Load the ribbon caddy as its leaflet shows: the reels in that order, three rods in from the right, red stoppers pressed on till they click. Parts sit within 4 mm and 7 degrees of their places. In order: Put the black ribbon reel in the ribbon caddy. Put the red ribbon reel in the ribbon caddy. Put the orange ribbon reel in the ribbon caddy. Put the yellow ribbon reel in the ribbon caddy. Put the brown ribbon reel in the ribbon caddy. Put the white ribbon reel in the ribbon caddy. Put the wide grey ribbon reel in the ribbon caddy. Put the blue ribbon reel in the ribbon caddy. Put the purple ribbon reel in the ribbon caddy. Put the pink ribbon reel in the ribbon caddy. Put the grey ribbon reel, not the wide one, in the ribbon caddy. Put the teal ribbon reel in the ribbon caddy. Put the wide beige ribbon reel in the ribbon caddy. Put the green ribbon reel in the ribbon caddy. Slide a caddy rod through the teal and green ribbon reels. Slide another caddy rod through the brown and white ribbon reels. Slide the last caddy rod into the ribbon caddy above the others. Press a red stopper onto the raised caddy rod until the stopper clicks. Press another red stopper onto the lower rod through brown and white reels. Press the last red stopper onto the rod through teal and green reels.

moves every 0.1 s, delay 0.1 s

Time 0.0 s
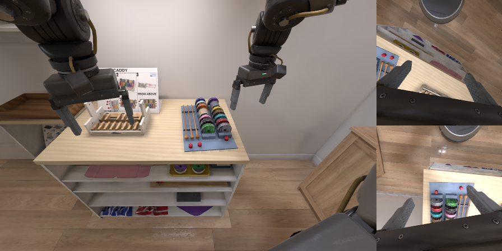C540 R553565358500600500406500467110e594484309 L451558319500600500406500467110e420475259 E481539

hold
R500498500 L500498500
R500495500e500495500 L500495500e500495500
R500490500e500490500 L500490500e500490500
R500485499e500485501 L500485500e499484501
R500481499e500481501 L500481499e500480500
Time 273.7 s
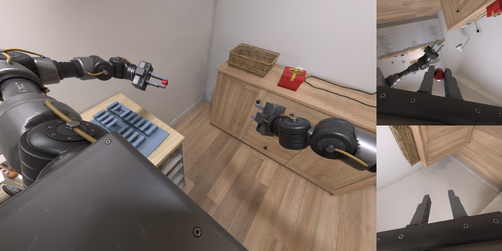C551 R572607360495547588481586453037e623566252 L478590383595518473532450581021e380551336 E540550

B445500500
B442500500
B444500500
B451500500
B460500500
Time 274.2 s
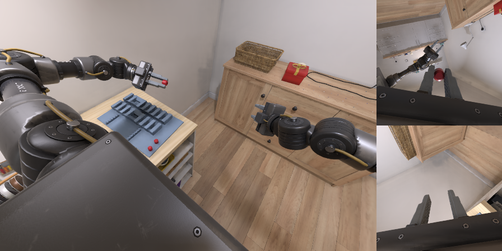C550 R572606360495546589482587454037e626567256 L478589384595518474532450580021e383552340 E540550

B472500500
B487500501
B497500504
B501500510
B500500518
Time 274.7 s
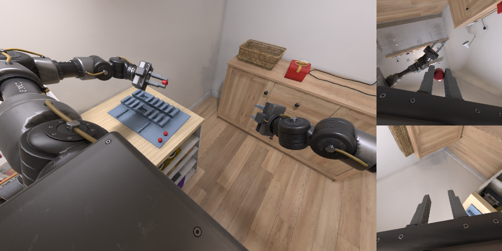C550 R572606360495546589481587454037e625567257 L478589384595518474532450581021e382552339 E540550

B500500526
L496498498 B500500534
R498499500 B500500541
B500500548
R500501501 L500501500 B500500555
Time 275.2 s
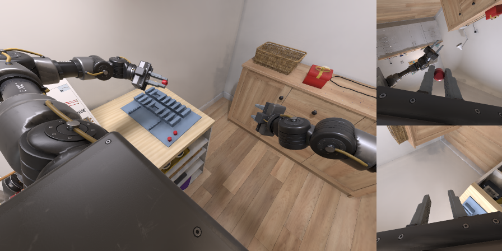C550 R572606360495546589482587454037e625567259 L478589384595518474532450580021e380552338 E540550

B500500561
R498499499 B500500566
B500500570
L499500500 B500500573
R500500500500499500500 B500500576
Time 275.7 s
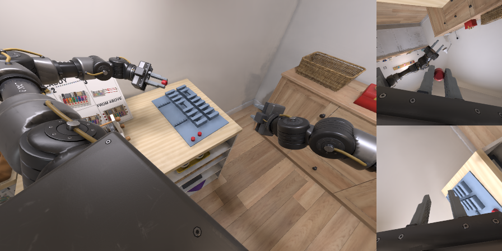C550 R572606360495546589482587454037e625567256 L478589384595518474532450580021e383551340 E540550

B500500580
B500500581
B500500582
B500500582
B500500581
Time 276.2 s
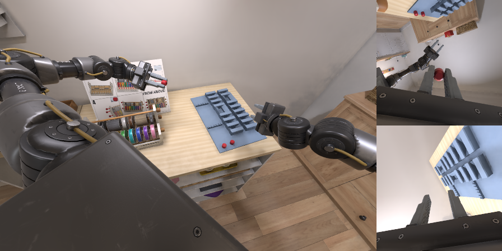C550 R572606360494546588482587453037e624567260 L477589384595518474532450581021e379551336 E540550

B500500579
B500500577
B500500573
B500500569
B500500564
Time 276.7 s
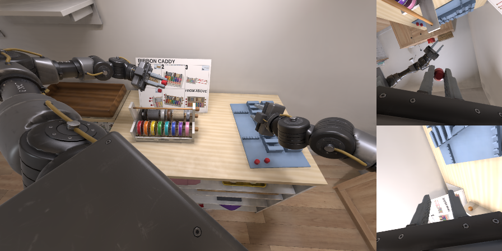C550 R572606360494546588482587453037e625567256 L477589384595518474532450581021e383551339 E540550

R501500499 B500500558
B500500552
L502499499 B500500546
R501500499 B500500539
B500500532
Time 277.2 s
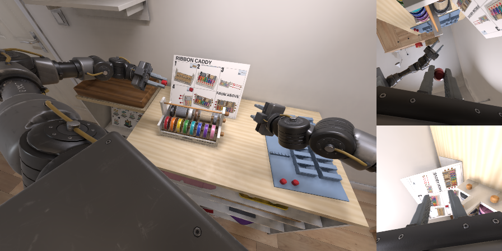C550 R572606360494546588482587453037e625567256 L478589384595518474532450581021e383551340 E540550

L501500500 B500500523
R502500499500501500500 B500500516
L502500500
hold
hold
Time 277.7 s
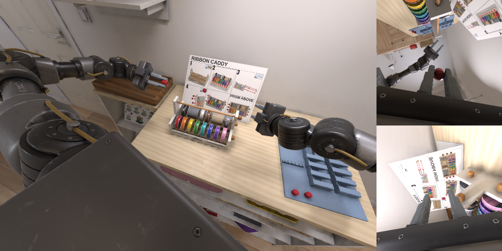C550 R572606360495546588482587454037e626567256 L478589384595518474532450581021e383552340 E540550

hold
hold
hold
R498509501 L499510503
R497520502500499500500 L497521507
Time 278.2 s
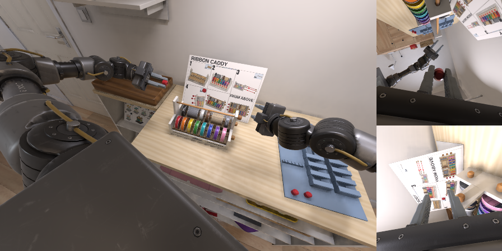C550 R572607360495546588482587454037e625567256 L478590384595518474532450580021e383552340 E540550

R495531503 L495535513500499500500
R493534504500499500500 L494544517
R489527505500499500500 L493550518500499500500
R486517505 L493550518500499500500
R486507504 L496544515
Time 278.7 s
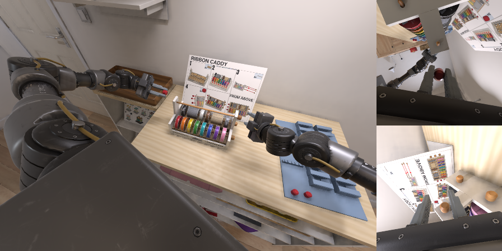C550 R568621363493547588483587453037e621577257 L475612392595518475531450581021e391562347 E540550

R488503503e492500508 L500535511500499500500
R489500503 L508521504
R491499503 L513509498
R491499503 L511501496
R493499502
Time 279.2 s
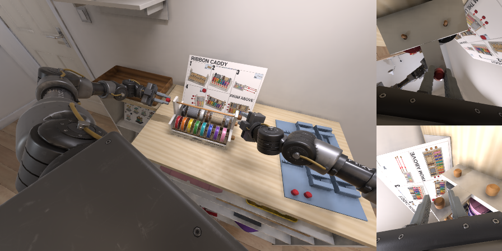C550 R562621364493546588483587453037e617578261 L478622394595518475530450581021e396569351 E540550

hold
hold
hold
R500500500500500500475
hold
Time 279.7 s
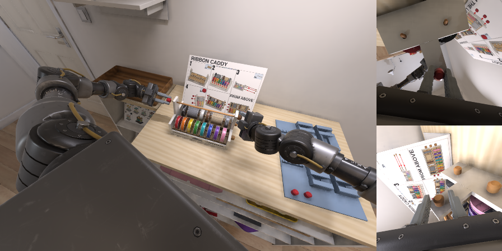C550 R561621365493547588482587453037e616578261 L478622394595518475530450581021e396569351 E540550

hold
hold
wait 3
R500501499500499500500
hold
hold
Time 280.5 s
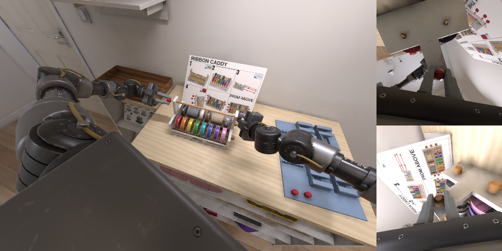C550 R561621365493546588483587453021e617578262 L478622394595518475530450581021e396569351 E540550

R499501500 L503500498500499501500
L507500497
L509499496
L509499497
R498501500 L510499496
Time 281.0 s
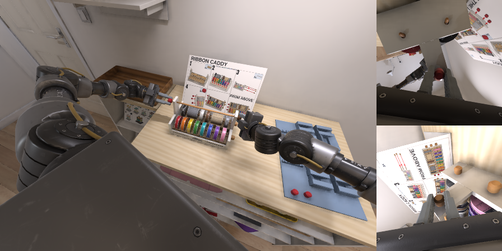C550 R561621365493546589483587454021e616578262 L480622393595519476530450581021e395568351 E540550

R496501501 L512499495
hold
L510499496
hold
hold
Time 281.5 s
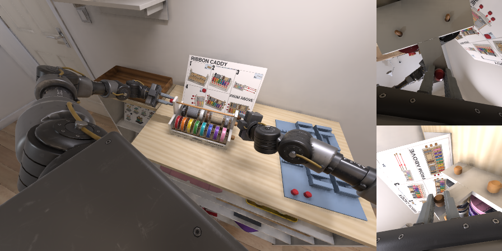C550 R561621365494546589483587454021e616578262 L483621392595519476530450581021e396568351 E540550

R499501500 L500500500
R501501500 L498500501
hold
hold
hold
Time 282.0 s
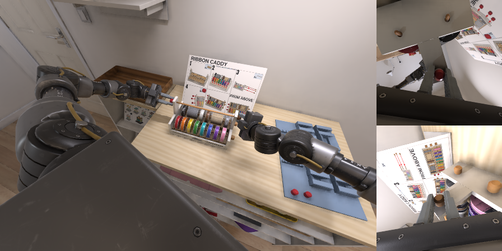C550 R561621365493546588483587453021e616578262 L483622392595519476530450581021e396568351 E540550

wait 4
L499500500
hold
hold
hold
L495500502
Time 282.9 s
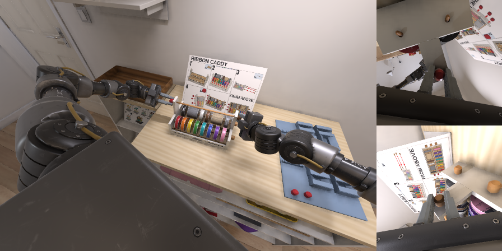C550 R561621365493546588483587453021e617578262 L482622392595519476530450581021e396568351 E540550

L490500504
L488500504
L490499504
hold
L498500501
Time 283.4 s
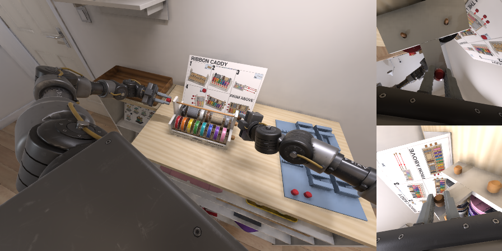C550 R561621365493546588483587453021e617578262 L478621394595519476530450581021e395568350 E540550

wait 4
L501500500
L502500500
hold
hold
hold
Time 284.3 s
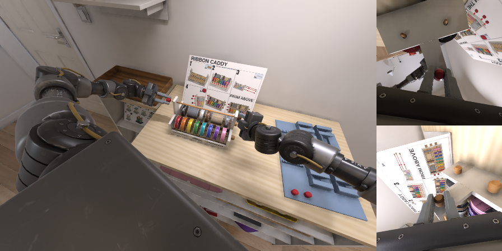C550 R561621365493546588483587453021e617578261 L478622394595519476530450581021e395568350 E540550

L501500500500498502500
L502500499501497505500
L503500498503496507500
R500501500 L504500498503496508500
L506500497502497506500
L509500497
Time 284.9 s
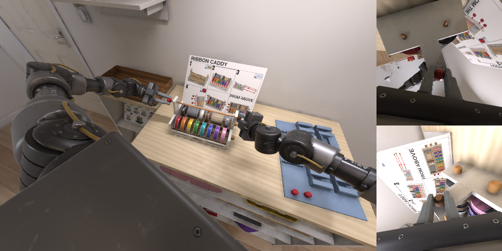C550 R561621365493546588483587453021e616578262 L479622394594528482530450581021e392563349 E540550

R498501500 L511500496
R497501501 L511500496
hold
L503500499
L503500499
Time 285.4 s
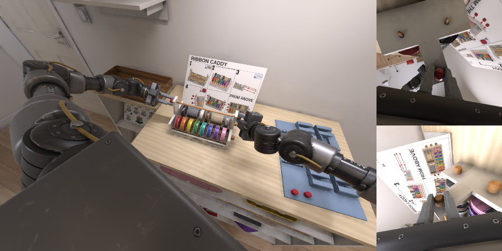C550 R561621365493546588483587453021e616578262 L483622392594530483530450582021e392563349 E540550

hold
hold
R499501500 L500500500
R500501500 L498500500
R501501499
L498500501
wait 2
R501501499500500500515 L498500501500500500514
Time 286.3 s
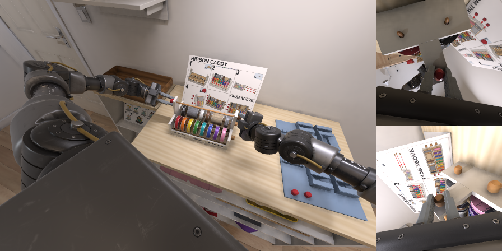C550 R561621365493546589483587454021e616578262 L483622392594529483530450581021e392563349 E540550

hold
hold
L498500500
hold
hold
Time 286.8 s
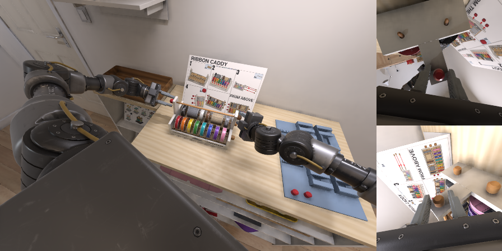C550 R561622365493546588483587453036e617578261 L482622392594529483530451582035e392563349 E540550

R506499498 L495499502
R516499495 L485499505
R524497491499500500500 L477496508501500500500
R528493489498501500500e518490485 L475490508503501500500
R525486487495502501504e516479490 L480476507507504500500
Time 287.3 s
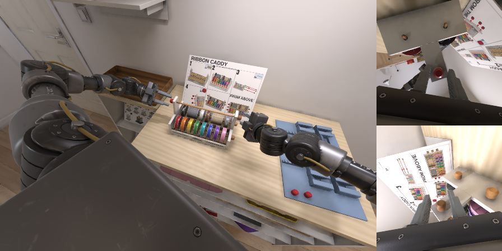C550 R568621362493547588483586453036e622576256 L476621395594529483530450581035e391562347 E540550

R519479484489503502500 L490459504512507500500
R518474476486504502500 L503450496518511499500
R523476463485505501500 L515452486525514499500
R528480454487505501500 L528465476527516499500
R531483450489504501500e521468474 L539482469524514500500
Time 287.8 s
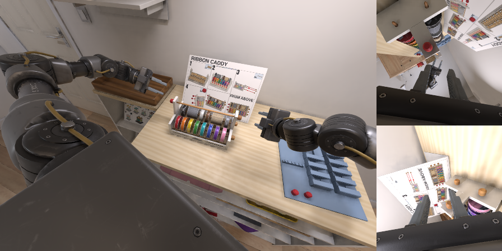C550 R579610349497562578477576439040e630560251 L476601393591534477541428557035e388555345 E540550

R532485449489504501500e521468471 L546498466520512500500
R532486449489503501500e521469468 L548508465517510500500
R531487449488503501500e518471467 L547513466516509499500
R531487448487504501500e516473466 L547515466516509499500
R531486448487505502500e513473466 L546515466516509500500
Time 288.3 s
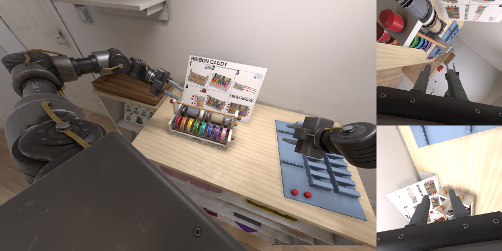C550 R595602324500575566472563428040e640545235 L499602376586542473548415521035e393557350 E540550

R531487448487504502500e512475463 L546516466516510500500e524507518
R531488448487504502500e510471460 L546517466517510500500
R531487448487504501500e507466458 L546515467517510499500
R531486447486504501500e503463458 L546517466517509499500
R530486447486504502500e500465457 L545517466517509499500
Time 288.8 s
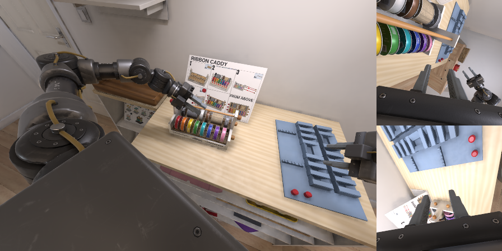C550 R609597301502586550465548419040e644534218 L520609361582549471549413490035e404561358 E540550

R530486448487504502500e498468456 L545516467517509500500
R531487448487504502500e494468458 L546516467516510500500
R531486447486504502500e491468461 L547516467517510500500
R530486447486504501500e489470464 L546516467517509500500
R530485447487504501500e487473467 L545516467517509499500
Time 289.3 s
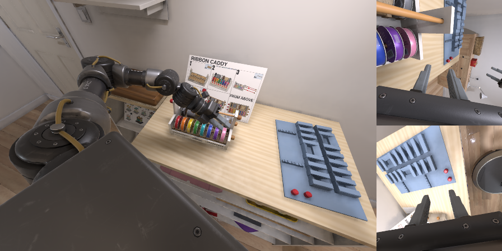C550 R625589272502596527458526413040e641515193 L546619342577558474543422454035e433570369 E540550

R530485448487504502500e487477470 L545516467517509499500
R530485449487504502500e487478475 L546516468517509499500
R529486450487504501500e488482479 L547516468517510500500
R525488457489504501500e488483485 L547516468517510500500
R519491467492503501500e490486491 L546516467517509500500
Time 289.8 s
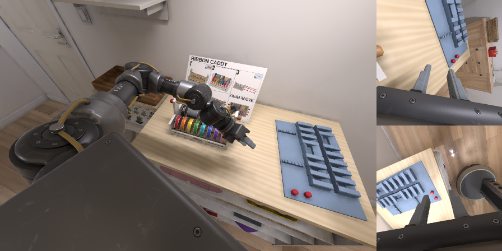C550 R639583249501600508452508413040e636507182 L567626327574563478533437429035e459575370 E540550

R512494479494502500500 L545515467517509499500
R505497491 L545515468517509499500
R501499498 L545516469516509500500
L546516468516510500500
L546516467517510499500
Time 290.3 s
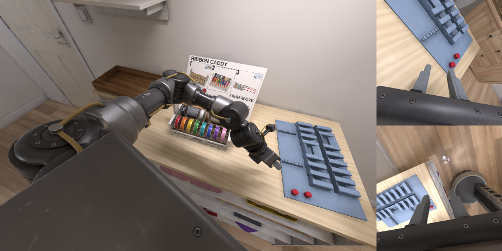C550 R644580239500600500449500414040e634503179 L593635309571569486517464408035e498579358 E540550

L546516467517509499500
L545515468517509499500
L544514470516509500500
L538512475514508500500
L529509481511506499500
